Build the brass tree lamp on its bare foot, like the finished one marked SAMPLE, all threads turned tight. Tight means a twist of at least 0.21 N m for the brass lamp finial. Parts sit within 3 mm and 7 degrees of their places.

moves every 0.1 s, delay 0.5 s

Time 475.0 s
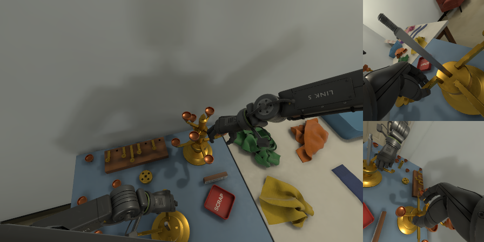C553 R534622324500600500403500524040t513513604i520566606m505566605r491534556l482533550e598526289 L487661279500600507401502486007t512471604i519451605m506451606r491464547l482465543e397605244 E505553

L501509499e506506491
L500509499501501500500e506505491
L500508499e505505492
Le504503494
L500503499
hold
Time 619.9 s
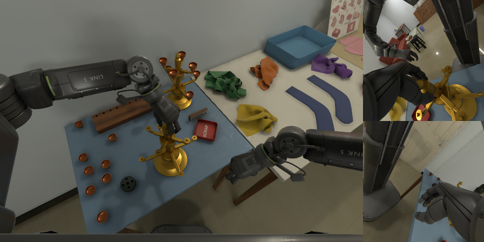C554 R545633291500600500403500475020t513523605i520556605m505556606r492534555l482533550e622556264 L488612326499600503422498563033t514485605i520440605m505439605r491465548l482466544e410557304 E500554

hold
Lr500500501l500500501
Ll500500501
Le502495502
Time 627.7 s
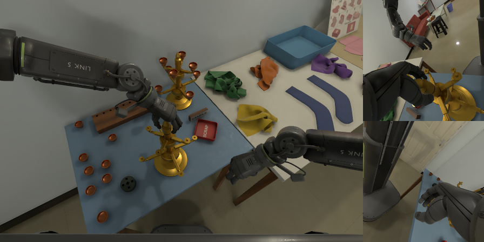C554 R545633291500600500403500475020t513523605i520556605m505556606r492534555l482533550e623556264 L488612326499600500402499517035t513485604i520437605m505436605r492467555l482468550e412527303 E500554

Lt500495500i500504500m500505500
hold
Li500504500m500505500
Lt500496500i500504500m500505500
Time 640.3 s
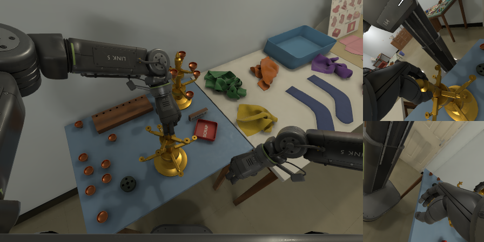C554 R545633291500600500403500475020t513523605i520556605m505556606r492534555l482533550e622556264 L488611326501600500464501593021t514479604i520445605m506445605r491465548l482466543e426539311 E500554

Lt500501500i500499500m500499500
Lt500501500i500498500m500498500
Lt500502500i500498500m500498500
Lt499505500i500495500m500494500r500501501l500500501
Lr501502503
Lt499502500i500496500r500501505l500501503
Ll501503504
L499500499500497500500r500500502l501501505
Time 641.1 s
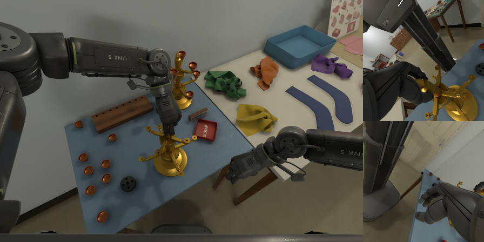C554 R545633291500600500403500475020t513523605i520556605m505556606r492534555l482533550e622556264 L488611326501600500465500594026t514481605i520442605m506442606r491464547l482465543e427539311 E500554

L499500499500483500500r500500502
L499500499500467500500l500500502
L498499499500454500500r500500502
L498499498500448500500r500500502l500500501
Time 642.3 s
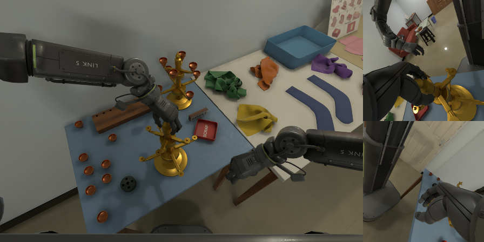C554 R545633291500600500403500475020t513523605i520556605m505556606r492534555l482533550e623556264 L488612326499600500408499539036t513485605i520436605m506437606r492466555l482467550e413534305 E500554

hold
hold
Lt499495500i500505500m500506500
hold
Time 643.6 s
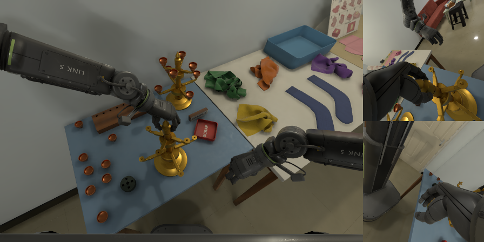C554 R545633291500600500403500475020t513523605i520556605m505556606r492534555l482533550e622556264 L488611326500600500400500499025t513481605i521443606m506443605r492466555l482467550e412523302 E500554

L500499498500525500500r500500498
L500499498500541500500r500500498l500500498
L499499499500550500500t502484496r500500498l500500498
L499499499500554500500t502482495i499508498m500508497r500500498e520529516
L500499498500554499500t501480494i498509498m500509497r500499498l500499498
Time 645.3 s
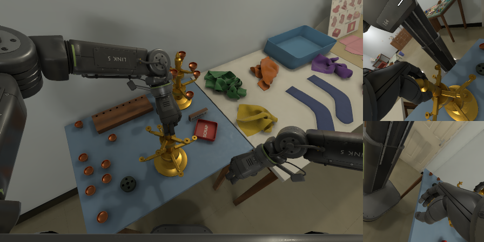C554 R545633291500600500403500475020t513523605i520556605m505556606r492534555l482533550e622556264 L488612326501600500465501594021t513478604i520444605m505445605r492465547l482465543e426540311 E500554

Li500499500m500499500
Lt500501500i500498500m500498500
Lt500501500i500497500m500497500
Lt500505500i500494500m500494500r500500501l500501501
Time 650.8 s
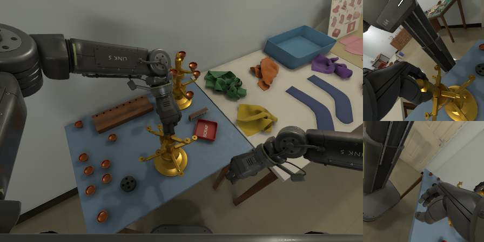C554 R545633291500600500403500475020t513523605i520556605m505556606r492534555l482533550e623556264 L488612326500600500465501594021t514479604i520445605m505445605r491465547l482465543e427539311 E500554

Lt499502500i500498500m500498500
Lt499505500i500494500m500494500r500500501l500500501
Lm500494500r500501503l500501503
Lt499502500r500499504
Lr500501505l501501504
L499500499500497500500l500500503
L499500499500483500500r500500502
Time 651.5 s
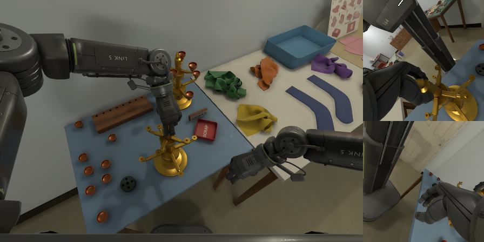C554 R545633291500600500403500475020t513523605i520556605m505556606r492534555l482533550e622556264 L488612326500600500465500593028t514482604i520442605m506442605r492465547l482465543e427539311 E500554

L499500499500467500500r500500502l500500501
L498499499501454500500l500500501
L498499498501448499500r500500502e464487484
L498499498500446499500
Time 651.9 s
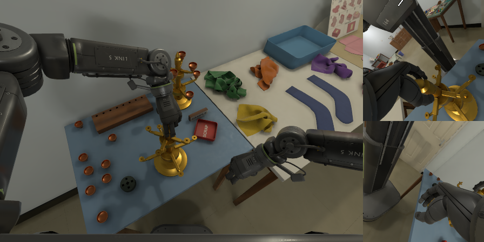C554 R545633291500600500403500475020t513523605i520556605m505556606r492534555l482533550e622556264 L488612326500600500464500593036t513485604i520437605m506436605r492466552l482466547e427539311 E500554

L499498499500445499500l501501502
L499498499500445499500
L500498499500448499500l501500501
L499498499500462499500
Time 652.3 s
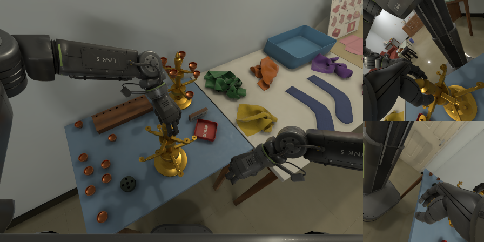C554 R545633291500600500403500475020t513523605i520556605m505556606r492534555l482533550e622556264 L488612326499600500434499575036t513485604i520437605m506436605r492466554l481466548e421538309 E500554

hold
L499499499l500501500
hold
hold
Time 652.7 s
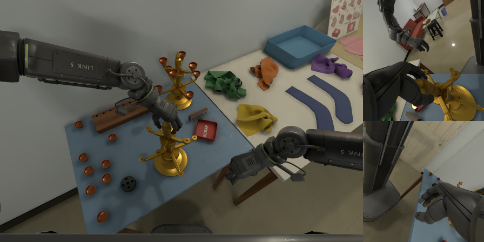C554 R545633291500600500403500475020t513523605i520556605m505556606r492534555l482533550e623556264 L488612326499600500403499524036t513485604i520437605m506436605r492466555l482467550e412531304 E500554

hold
Lt499495500i499505500m500505500
hold
Lt500495500i500505500m500505500
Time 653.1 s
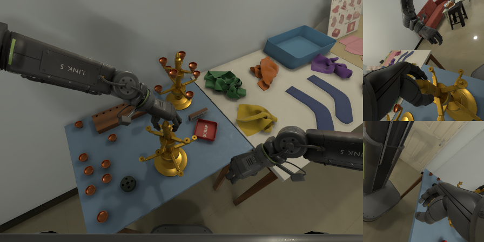C554 R545633291500600500403500475020t513523605i520556605m505556606r492534555l482533550e622556265 L488612326500600500400500499036t513485604i520437605m506436605r492466555l482467550e412523302 E500554

Lt500496500i500505500m500505500
Lt500501500i500505500m500505500
Lt500499500i500501500m500501500
Lt501491498i499503499m499504498r500500499l500499499
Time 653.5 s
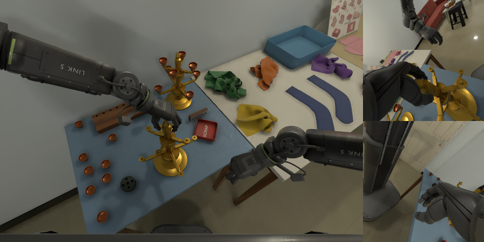C554 R545633291500600500403500475020t513523605i520556605m505556606r492534555l482533550e622556264 L488612326500600500400500499031t513483604i520439605m506439605r492466555l482468550e412523302 E500554

Lt502482496i499507498m499507497r500500497l500500498
Lt502478493i499510497m499509496l501500498
Lr500500498l501500498
L500499498500509500500i499512497m500510497r500500498l501500498
L501499498500525500500r500500498l500500498
L500499498500540500500t501480494r500500498l500500498
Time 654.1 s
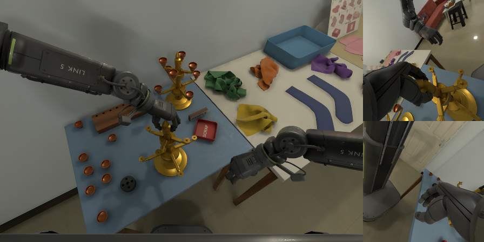C554 R545633291500600500403500475020t513523605i520556605m505556606r492534555l482533550e622556264 L488612326500600500400500499023t513480604i520443605m505444605r492466555l482467550e412523302 E500554

L499499499500549499500
L499499498500553499500t502478493i498510497r500500498l500500498
L500500498500555499500
L500499499500555500500e537515518
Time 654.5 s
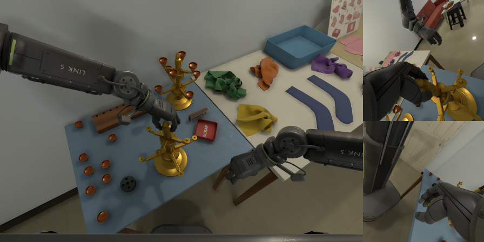C554 R545633291500600500403500475020t513523605i520556605m505556606r492534555l482533550e622556264 L488612326500600500400500504021t513479604i520444605m505445605r492466552l483467547e412523302 E500554

L500499499500555500500r500499499l500499499
L500499499500546500500
L500499499500530500500
Lt501479493r499499499l500499499
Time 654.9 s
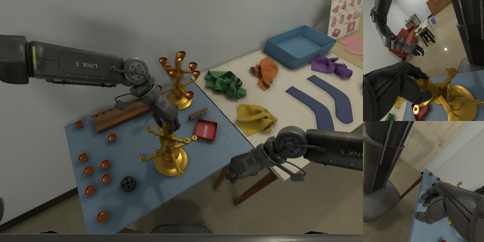C554 R545633291500600500403500475020t513523605i520556605m505556606r492534555l482533550e622556264 L488612326500600500415500553021t512479604i520444605m505445605r492466549l482467545e413535305 E500554

hold
hold
hold
Lt500484495i498509497m500506497r500499499
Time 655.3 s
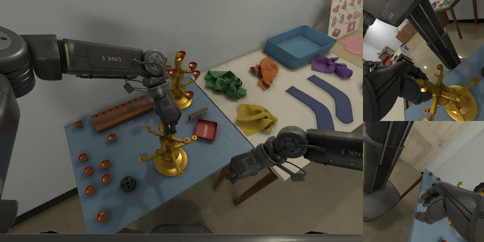C554 R545633291500600500403500475020t513523605i520556605m505556606r492534555l482533550e622556264 L488611326501600500457500590021t513479604i520444606m505445605r492465548l482466544e423539310 E500554

Lt500495499i499503499m500502499r500499500
Lt500501500i500499500m500499500r500501500
Lt500501500i500499500m500499500r500501500
Lt500501500i500498500m500498500
Lt500502500i500498500m500498500
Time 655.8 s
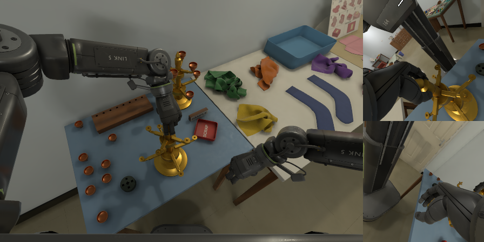C554 R545633291500600500403500475020t513523605i520556605m505556606r492534555l482533550e622555264 L488611326501600500465500594022t513479604i520444605m505445605r491464547l482465543e427539311 E500554

Lt500505500i500495500m500494500r500500501l500500501
Lt499505500i500495500m500494500r500501503l500501503
Lt499503500
Lt499500500r500501505l501501504
L499500498500497500500
L499500498500483500500r500500503l500500503
L499500498500467500500r500500502
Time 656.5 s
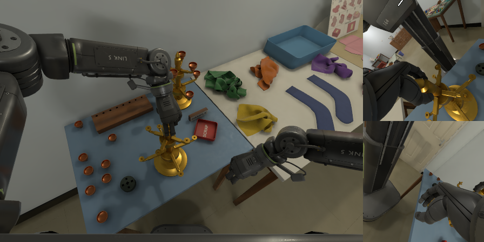C554 R545633291500600500403500475020t513523605i520556605m505556606r492534555l482533550e622556264 L488611326501600500465500594032t514484604i520439606m505439605r491465548l482465543e426539311 E500554

L498499498500454500500r500500502
L498499499500448500500l501500501
L498499499500446499500
L499499499500445499500e475477484
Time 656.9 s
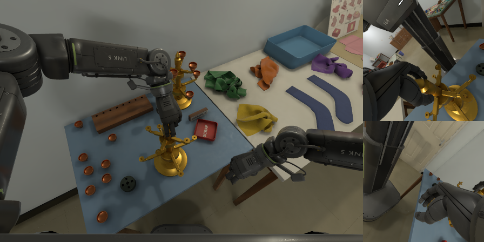C554 R545633291500600500403500475020t513523605i520556605m505556606r492534555l482533550e622556264 L488611326500600500463500593036t513485604i520436606m505436605r491466553l482467548e426539311 E500554

L500499498500445499500
L500498498500448499500
L499498499500462499500
hold
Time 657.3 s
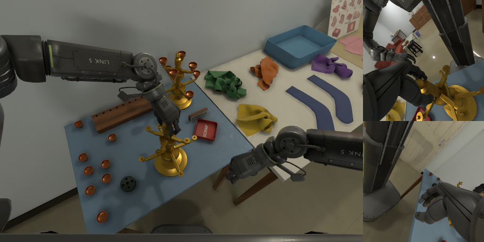C554 R545633291500600500403500475020t513523605i520556605m505556606r492534555l482533550e622556264 L488612326499600500424499565036t513485605i520436606m505436605r491466555l482467549e418537308 E500554

hold
hold
hold
hold
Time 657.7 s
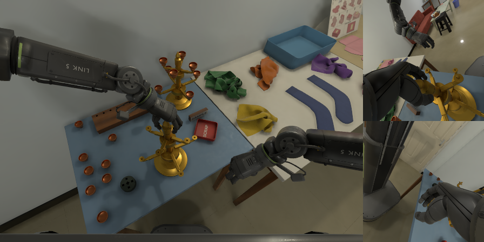C554 R545633291500600500403500475020t513523605i520556605m505556606r492534555l482533550e623556264 L489612326499600500401499511036t513485605i520436606m505436605r492466555l482467550e411528303 E500554

Lt500495500i500506500m500505500
hold
Lt500495500i500506500m500505500
Lt500496500i500506500m500505500
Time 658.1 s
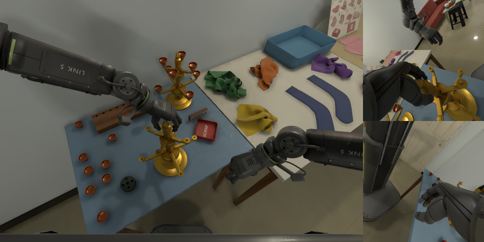C554 R545633291500600500403500475020t513523605i520556605m505556606r492534555l482533550e622556264 L488612326500600500400500499036t513485605i520436606m505436605r492466555l482467550e412523302 E500554

Lt500501500i500506500m500505500
Li500501500m500503500
Lt500491498i499505498m500503498
Lt501482495i498508497m500506497r500500498l500500498
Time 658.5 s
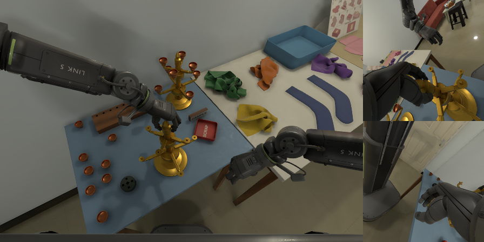C554 R545633291500600500403500475020t513523605i520556605m505556606r492534555l482533550e622556264 L488612326500600500400500499027t513481605i520441606m505441605r492466555l482467550e412523302 E500554

Lt502476493i498510497m500509496
Lt502478494r500500497
L500499499500509500500i499511497l501500498
L500499499500525500500r500500498
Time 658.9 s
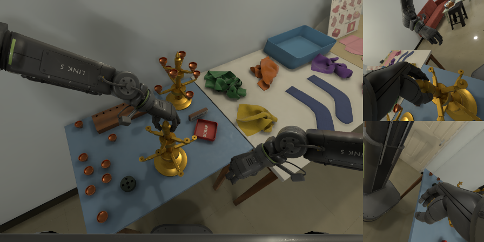C554 R545633291500600500403500475020t513523605i520556605m505556606r492534555l482533550e622556264 L488611326500600500400500499025t513482605i521444606m505444606r492466555l482467550e412523302 E500554

L500499499500540500500r500500498l500500498
L500499499500549499500
L500499499500553499500t501479493r500500498l500500498
L500499498500555499500
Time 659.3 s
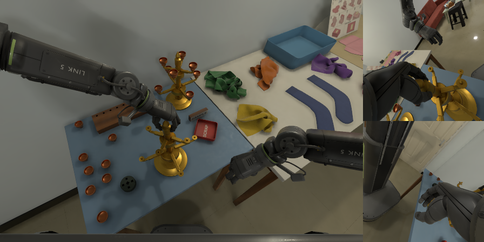C554 R545633291500600500403500475020t513523605i520556605m505556606r492534555l482533550e622556264 L488612326500600500400500500021t513478604i520445605m505444605r492466553l482467548e412523302 E500554

L500499498500555499500r500499498l500499498
L500500498500555500500
L500499498500546500500e538503514
L501499499500530500500
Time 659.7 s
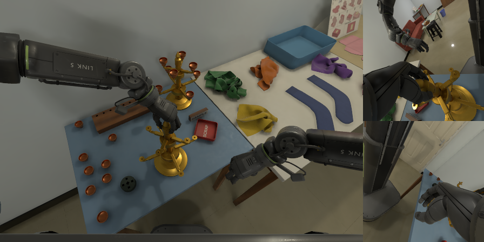C554 R545633291500600500403500475020t513523605i520556605m505556606r492534555l482533550e623556264 L488612326500600500408500540021t514479605i521445606m505444605r492467551l482467545e411532304 E500554

Lt500480493r500499499l500499499
hold
hold
hold
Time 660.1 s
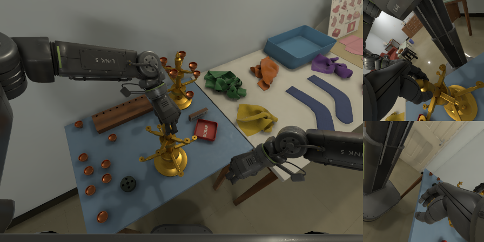C554 R545633291500600500403500475020t513523605i520556605m505556606r492534555l482533550e622556264 L488612326501600500447500585021t514478604i521445606m505444605r492466548l482466543e420539309 E500554

Lt499484496i498508498m500507498r500499500
Lt500495499i499503499m500502499
Lt500501500i500499500m500499500r500501500
Lt500501500i500499500r500501500
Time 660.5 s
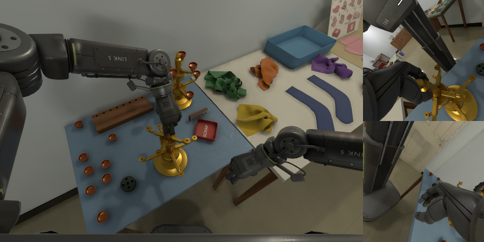C554 R545633291500600500403500475020t513523605i520556605m505556606r492534555l482533550e623556264 L488612326501600500464500593021t514479604i521445606m505444605r492465548l482465542e427539311 E500554

Lt500501500i500498500m500498500
Lt499501500i500498500m500497500
Lt499505500i500493500m500494500r500500501l500500501
Lt498506500r500502502l500500503
Lt499503500i499496500r500501505l501503504
Lt499500500l500501503
L498500498500498500500m500499500r500500503l501502503
L498500499500484500500r500500502
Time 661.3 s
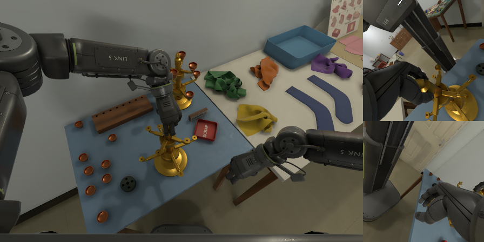C554 R545633291500600500403500475020t513523605i520556605m505556606r492534555l482533550e622556264 L489612326501600500464500593027t515482605i521442606m505442605r492465547l482465542e427539311 E500554

L498499499500467500500r500500502l501501502
L498499499500454500500
L498499498500448500500r500500501l500500501
L499499498500446500500r500500501l500500501
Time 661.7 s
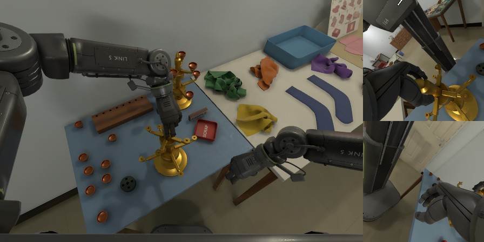C554 R545633291500600500403500475020t513523605i520556605m505556606r492534555l482533550e622556264 L489612326501600500464500593036t513486605i520437606m505437605r492467552l482467546e427539311 E500554

L499499499500445499500e476475484
L500499499500445499500
L499499499500448499500
L499498499500462499500
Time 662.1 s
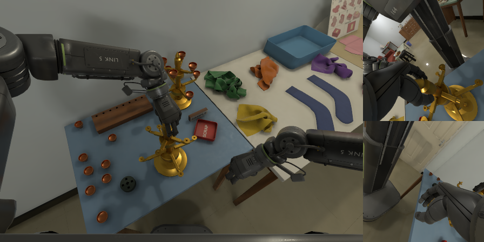C554 R545633291500600500403500475020t513523605i520556605m505556606r492534555l482533550e622556264 L488612326500600501440500580036t513485605i520436606m505436605r492467554l483468549e420538309 E500554

hold
L499498499500491499500
hold
hold
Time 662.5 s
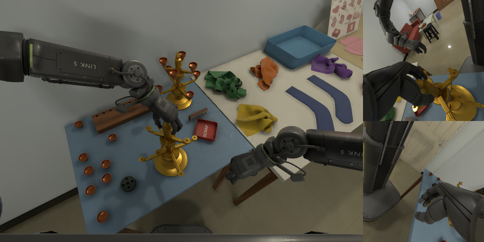C554 R545633291500600500403500475020t513523605i520556605m505556606r492534555l482533550e623556264 L489612326499600500405499532036t513485605i520436606m505436605r492467555l482468550e412530304 E500554

hold
Lt500494500i500506500m500505500
hold
Lt500495500i500507500m500505500
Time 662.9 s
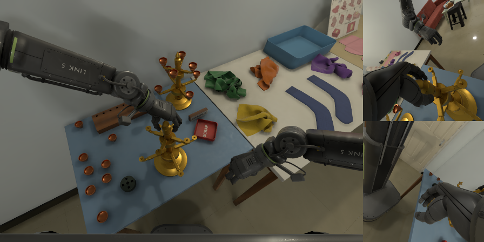C554 R545633291500600500403500475020t513523605i520556605m505556606r492534555l482533550e622556265 L488612326500600500400500499036t513485605i520436606m505436605r492467555l482468550e413522302 E500554

Li500507500m500505500
L500500499t499500500i500507500m500505500
Lt500499500i499504499m500501500
Lt500490498i499506498m500503499
